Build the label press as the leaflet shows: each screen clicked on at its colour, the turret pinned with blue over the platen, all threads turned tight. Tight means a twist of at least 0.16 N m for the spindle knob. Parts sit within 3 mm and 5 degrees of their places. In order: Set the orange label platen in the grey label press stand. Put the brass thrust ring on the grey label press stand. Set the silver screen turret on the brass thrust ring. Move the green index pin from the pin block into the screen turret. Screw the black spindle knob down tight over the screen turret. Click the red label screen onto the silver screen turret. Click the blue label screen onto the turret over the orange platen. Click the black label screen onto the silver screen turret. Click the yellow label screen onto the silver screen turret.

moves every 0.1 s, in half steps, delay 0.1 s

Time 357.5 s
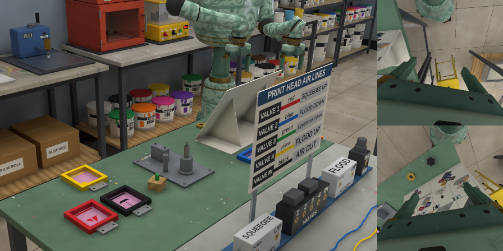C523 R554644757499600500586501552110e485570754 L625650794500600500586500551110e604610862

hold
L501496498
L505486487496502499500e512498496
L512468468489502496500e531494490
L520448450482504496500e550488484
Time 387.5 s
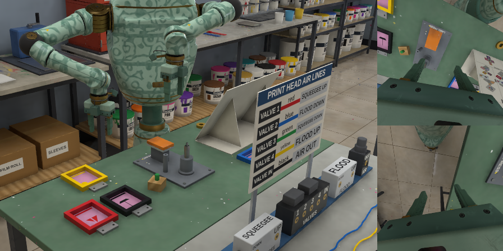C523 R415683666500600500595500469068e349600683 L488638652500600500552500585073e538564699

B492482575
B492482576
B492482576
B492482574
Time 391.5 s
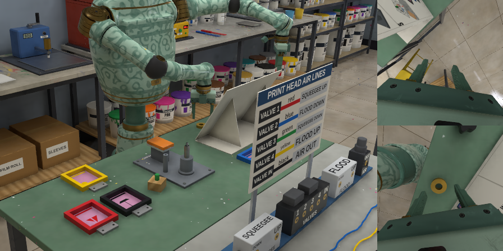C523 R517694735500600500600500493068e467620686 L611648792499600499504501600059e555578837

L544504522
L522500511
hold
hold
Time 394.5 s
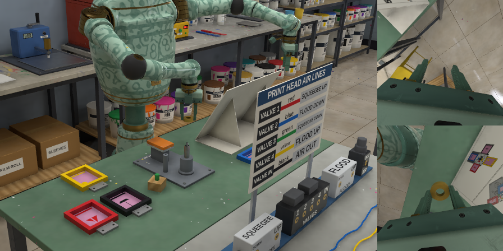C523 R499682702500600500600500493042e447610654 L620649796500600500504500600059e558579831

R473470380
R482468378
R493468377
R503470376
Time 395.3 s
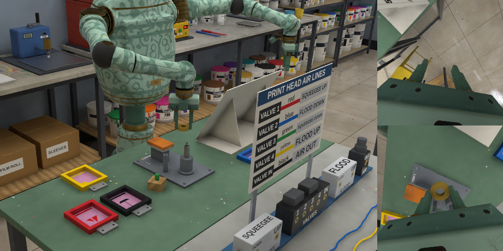C523 R495670650500600501600501493042e427596639 L620649796500600500504500600059e558579831

R519482402
R517490418
R511504447
R507514470
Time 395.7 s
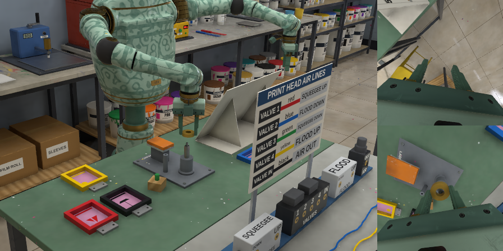C523 R499666628500600501600500493042e431593640 L620649796500600500504500600059e558579831

R503512490
hold
hold
hold
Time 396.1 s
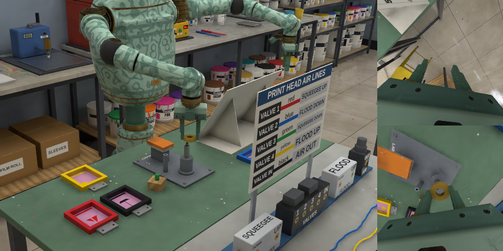C523 R500668624500600500600500493042e433594641 L620649796500600500504500600059e558579831

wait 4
R499498502
hold
hold
R488506499
R481514499
R484516498
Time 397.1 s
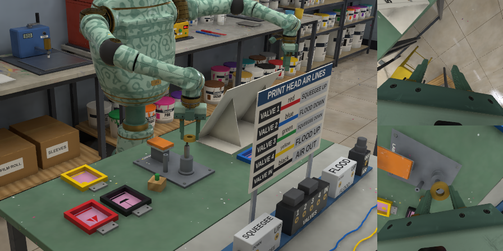C523 R500669624500600500600500493042e432594641 L620649796500600500504500600059e558579831

R493514500
R499512502
R500514503
R500518500
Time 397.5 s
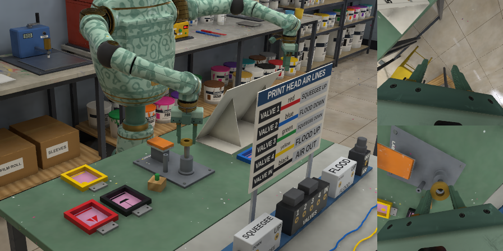C523 R498672624500600500600500493042e431596640 L620649796500600500504500600059e558579831

R500518500
R499512502
R497504500
hold
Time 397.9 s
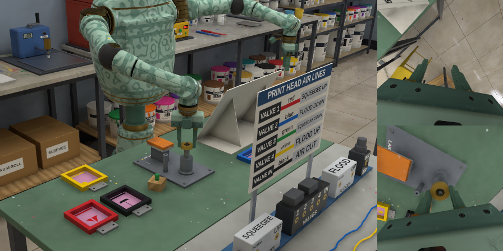C523 R498676624500600500600500493042e432598641 L620649796500600500504500600059e558579831

hold
R497514500
R498532499
R497540500
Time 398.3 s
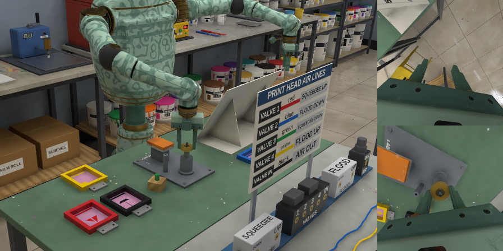C523 R498678624500600500600500493042e432599641 L620649796500600500504500600059e558579831

R497536500
R497526500
R497514500
hold
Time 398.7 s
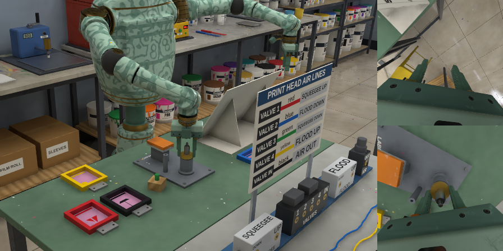C523 R498685624500600500600500493042e433604643 L620649796500600500504500600059e558579831

hold
R497500500499500502516
hold
hold
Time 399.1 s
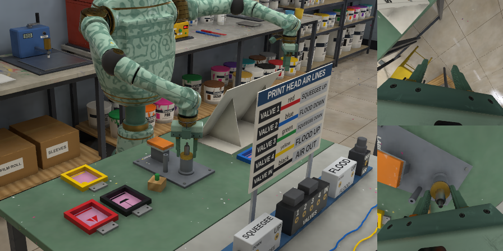C523 R498685624499600500600501493058e434604643 L620649796500600500504500600059e558579831

hold
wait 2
R500466500
R498434499e479470485
R497420500e477462484
